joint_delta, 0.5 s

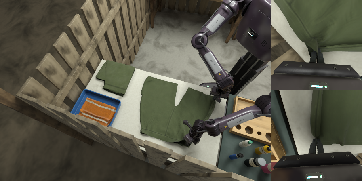R joints 57 -1 -109 82 -67 -31 133, 276 70 28, 1 0 -100, 64 -77 1, 4. L joints 41 16 -43 43 -32 -53 -31, 646 239 35, 30 19 -93, -95 4 -30, 2. Torso joints 879. Base. Camera 944 283 1211, -14 -44 -89, -87 48 -9

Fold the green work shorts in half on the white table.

R527535518555466493521502 L471514519562532504551498 B500500500
